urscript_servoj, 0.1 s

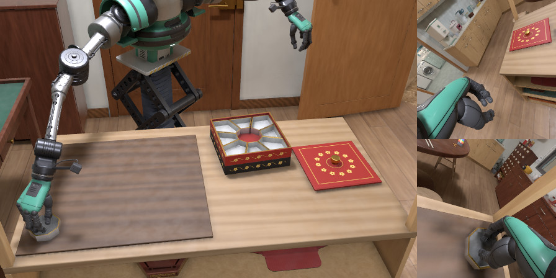R joints 54 76 -71 32 80 -38 38, 348 -849 33, 1 -1 -100, 30 -95 1, 13, tips 15 33 124, 23 61 125, 6 61 126, -10 40 66, -21 39 59. L joints 60 73 -45 115 63 -75 38, 508 310 220, 0 1 -100, -100 0 0, 13, tips 15 -33 124, 24 -60 125, 7 -61 125, -10 -40 66, -22 -39 60. Torso joints 279. Base. Camera 1262 -1233 965, -51 63 -59, 78 62 0
servoj([0.9428, 1.3345, -1.2329, 0.5547, 1.4001, -0.6693, 0.6609]) # right
rq_move(220) # right
set_thumb([0.015, 0.033, 0.124]) # right
set_index([0.023, 0.061, 0.125]) # right
set_middle([0.006, 0.061, 0.126]) # right
set_ring([-0.010, 0.040, 0.066]) # right
set_little([-0.021, 0.039, 0.059]) # right
servoj([1.0508, 1.2814, -0.7852, 2.0145, 1.1049, -1.3008, 0.6581]) # left
rq_move(221) # left
set_thumb([0.015, -0.033, 0.124]) # left
set_index([0.024, -0.060, 0.125]) # left
set_middle([0.007, -0.061, 0.125]) # left
set_ring([-0.010, -0.040, 0.066]) # left
set_little([-0.022, -0.039, 0.060]) # left
set_torso([0.279])
set_base([0.000, 0.000, 0.0000])

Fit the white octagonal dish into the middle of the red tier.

servoj([0.9428, 1.3345, -1.2331, 0.5546, 1.3990, -0.6691, 0.6614]) # right
rq_move(212) # right
set_thumb([0.015, 0.028, 0.124]) # right
set_index([0.022, 0.065, 0.125]) # right
set_middle([0.005, 0.058, 0.126]) # right
rq_move(222) # left
set_middle([0.006, -0.061, 0.125]) # left
set_little([-0.021, -0.039, 0.060]) # left
set_base([0.000, 0.000, 0.0001])
